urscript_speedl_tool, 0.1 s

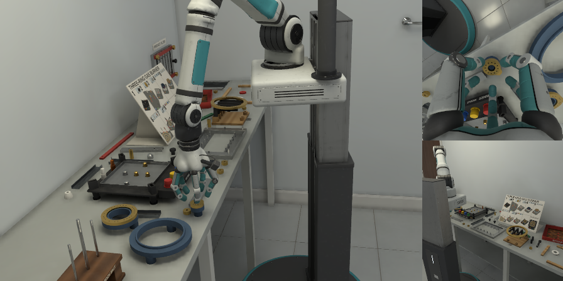R -101 659 1224, 0 100 0, -99 0 13, 56, tips 0 -36 146, 34 -11 146, 21 29 146, -21 29 147, -34 -11 146. Base. Camera 735, -3 37 93, 100 8 0

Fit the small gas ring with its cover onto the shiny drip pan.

speedl(in_tool([-0.005, -0.008, 0.069, 0.00, 0.00, 0.00]), a=5)
rq_move(165)
set_thumb([0.000, 0.000, 0.000])
set_index([0.000, 0.000, 0.000])
set_middle([0.000, 0.000, 0.000])
set_ring([0.000, 0.000, 0.000])
set_little([0.000, 0.000, 0.000])
set_base([0.000, 0.000, 0.00])
